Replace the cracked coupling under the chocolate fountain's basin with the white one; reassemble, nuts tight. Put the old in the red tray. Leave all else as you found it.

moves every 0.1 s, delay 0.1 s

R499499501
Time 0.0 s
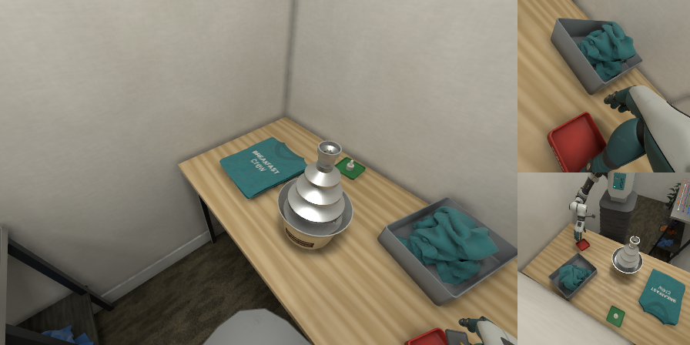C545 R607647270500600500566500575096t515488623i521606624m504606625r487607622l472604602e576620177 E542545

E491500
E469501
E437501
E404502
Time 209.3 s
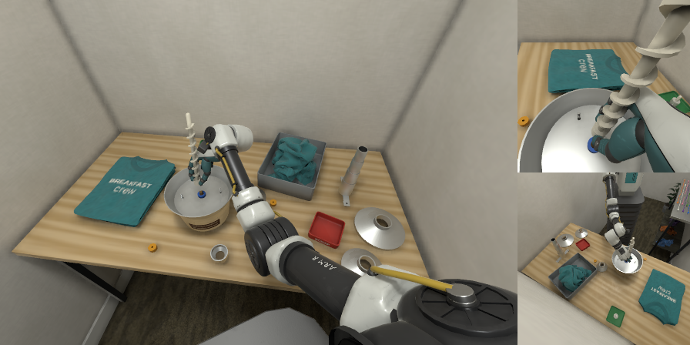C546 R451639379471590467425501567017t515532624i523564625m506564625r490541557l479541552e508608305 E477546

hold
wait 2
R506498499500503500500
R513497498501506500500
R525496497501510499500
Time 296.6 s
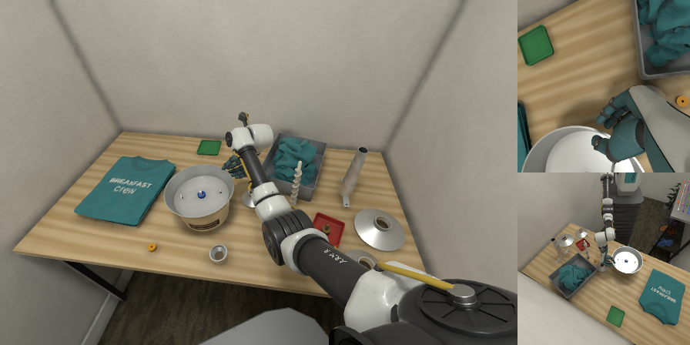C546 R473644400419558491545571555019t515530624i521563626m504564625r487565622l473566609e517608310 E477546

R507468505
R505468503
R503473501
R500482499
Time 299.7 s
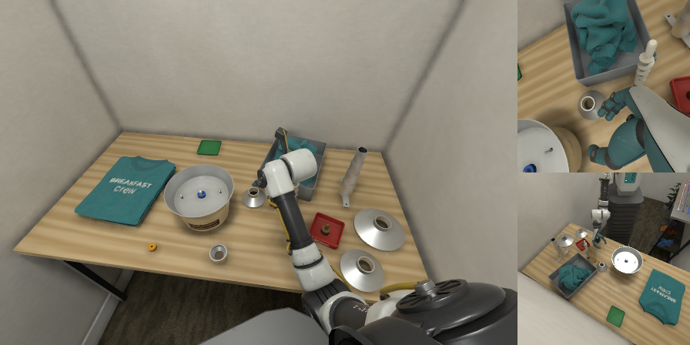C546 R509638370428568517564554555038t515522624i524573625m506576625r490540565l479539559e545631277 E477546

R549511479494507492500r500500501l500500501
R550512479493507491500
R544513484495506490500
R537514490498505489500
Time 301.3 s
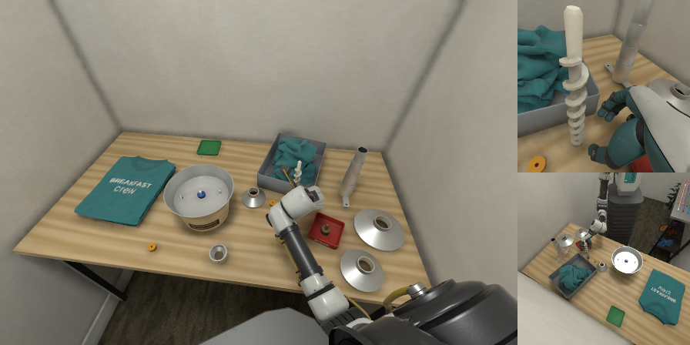C546 R540662376480590539589500546043t515518624i524576625m506576625r490540566l479539560e546633268 E477546

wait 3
R499499500
hold
R499499500
hold
hold
R498504502
R497510505
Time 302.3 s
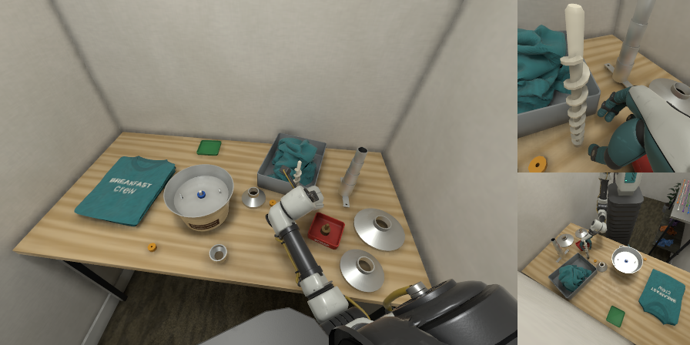C546 R540662376479590539589500546043t515518624i524576625m506576625r490540566l479539560e546633268 E477546

R495519509
R493525512
R492528512
R493526511t500501500m500499500
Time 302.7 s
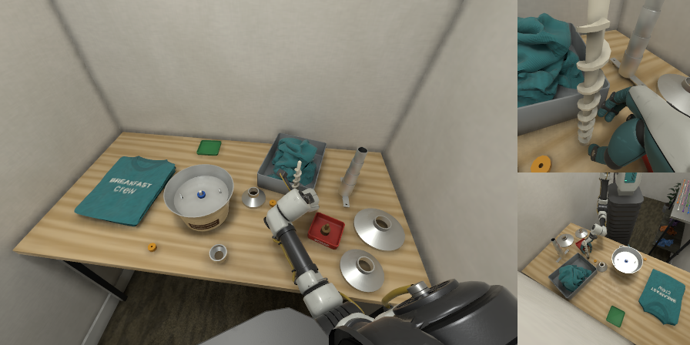C546 R537672381480590539589500547043t515518624i524576625m506576625r490540566l479539560e542633272 E477546

R494523509t500506499i500498500m500497499r500500499l500500499
R495519508t500503500i500497500m500497500r500500499l501500500
R496514506t500507499i500497500m500497499l500500499
R497508504t500499500i500501500m500501500r500500501l500500501
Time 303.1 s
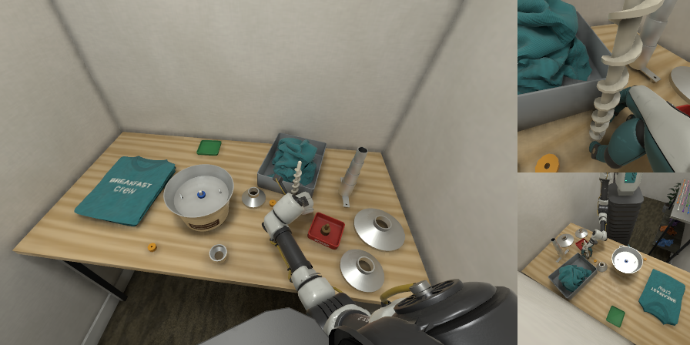C546 R536681384479590539589500547037t515522624i524573625m506573625r490540566l479539559e540632275 E477546

Ri500499500m500500501
Rt500497501i501500500m500500501
Ri500499500
Rt500511500i500489500m500490500
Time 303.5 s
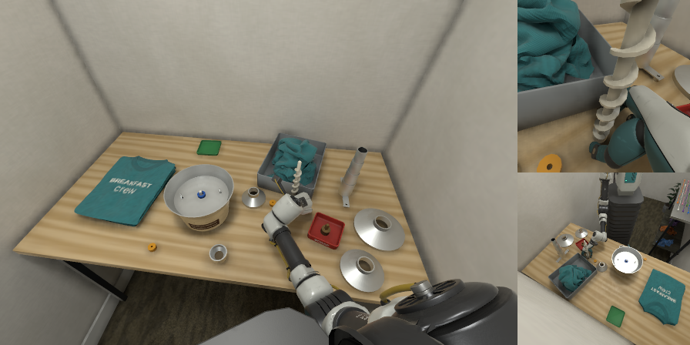C546 R535682385480590539589500547037t515521624i524573625m506572625r490540567l478539560e539632276 E477546

Rt500512500i500488500m500488500
Rt500512500i500488500m500488500
R499500499t500504499i499499499m500499499r500500499l501500499
Rt501511496i499498498m499497497r500500497l501500497
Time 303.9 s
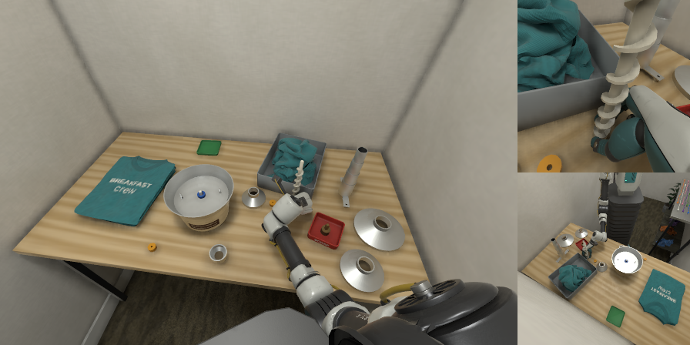C546 R535682385480590539588500547019t515529625i524562626m507564626r490540567l478539560e539632276 E477546

Rt502519493i499495497m499493496
R499499499i499493498r500500497l501500497
R499496499i499492498m500490497r500500497l501500497
R500493499r500500497
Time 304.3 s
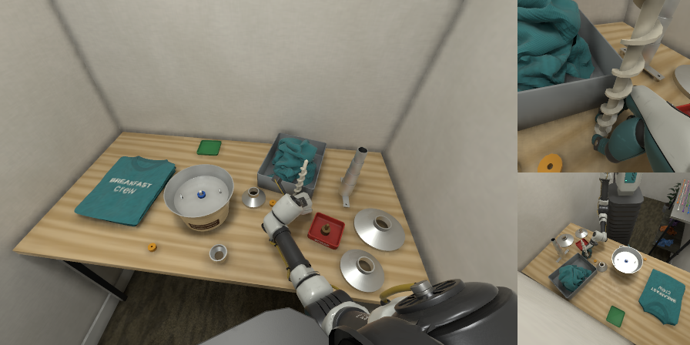C546 R535682385480590539589500547017t516533623i524563625m506565625r490540563l479539556e539632276 E477546

R500488500t501515495r500500497l500500498
R500483500t500509497i499495498m499492497r500500497l500500498
R499480499l500500498
R499480499t500510497i499495499r500501497l500501498
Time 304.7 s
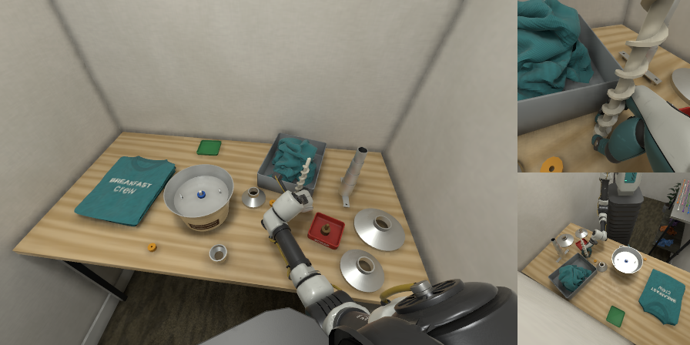C546 R535677385479590539589500547018t515531624i524563624m506565625r490540559l479539554e540632276 E477546

R499481499t500513496
R499483500t500515496i499494499m500492497l500501499
R499487500t501517495i499493498m500491497r500501499l500501499
R500492499
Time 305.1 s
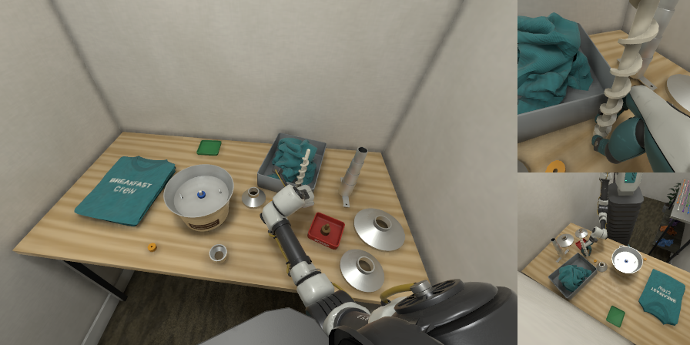C546 R535671385479590539589500546017t515532624i524563625m506565625r490541557l479540552e540632276 E477546

Rt501517494i499492497m500489496r499501499l500501499
Rr499501499l500501499
hold
hold
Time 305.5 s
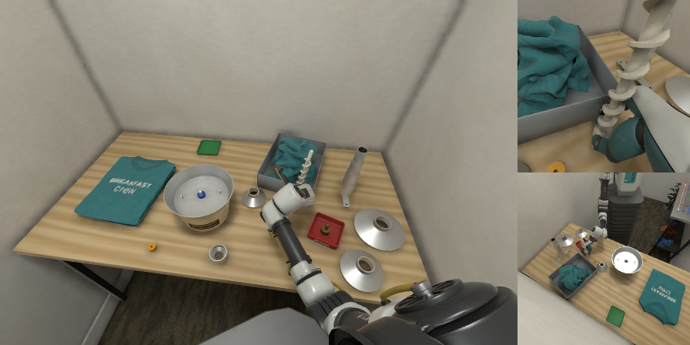C546 R535670385479590539589500546017t515532624i524562625m506565625r490542556l478542551e540632276 E477546

R497497499500497500500
R494496498500494499500
R490493497501489499500
R486492495501485499500
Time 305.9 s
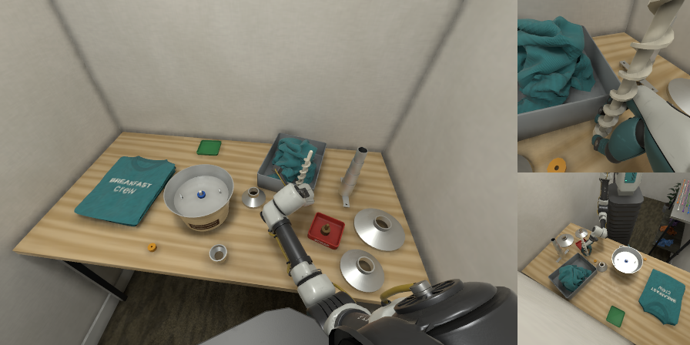C546 R534669385478590538586499551017t515532624i524562625m506565625r490542556l478542551e540632275 E477546

R484491495501482500500
R483490495501481500500
R483489495501480500500
R482490495501480499500
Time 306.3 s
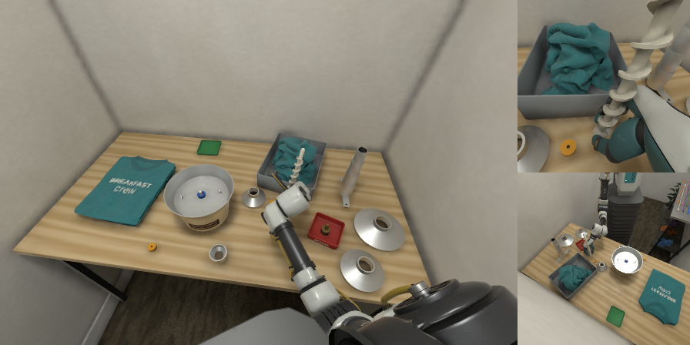C546 R526666383468590531568498574017t515532624i524562625m506565625r490542556l478542551e543633271 E477546

R482491495501480499500
R482490495501480499500
R482489495502480500500t500517495i498493498r500501500
R481488496501481500500
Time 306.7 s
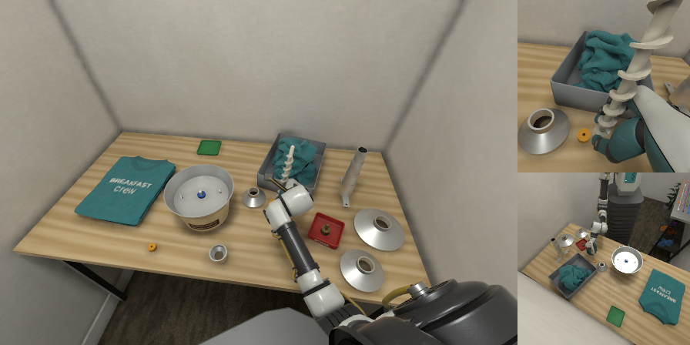C546 R520663381463590524548496588017t515532624i524562625m506565625r490542556l478542551e544633270 E477546

R479486498501481500500t499514496i498494499m500490496
R475481500501482499500t500512497i499495499m500491497
R470477502501483499500t500511497m500492497
R467473504501484499500
